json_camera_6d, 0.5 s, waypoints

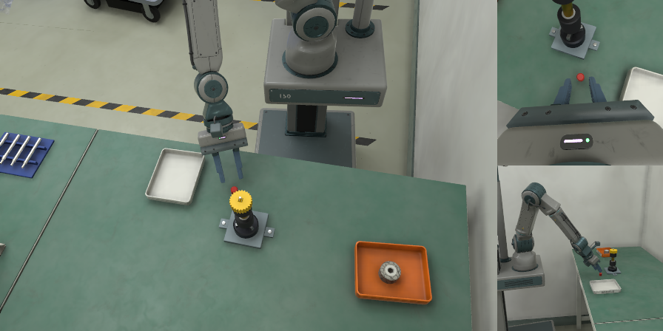R -43 24 1005, 19 91 37, -98 22 -3, 34. Camera 1702, -8 -54 -84
{"arm": {"position": [-0.043, 0.024, 1.005], "rotation": [0.107, 0.352, -0.930, -0.976, 0.216, -0.031], "gripper": 0.034}}

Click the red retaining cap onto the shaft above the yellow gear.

{"arm": {"position": [-0.036, 0.058, 1.020], "rotation": [0.107, 0.352, -0.930, -0.976, 0.217, -0.031], "gripper": 0.034}}
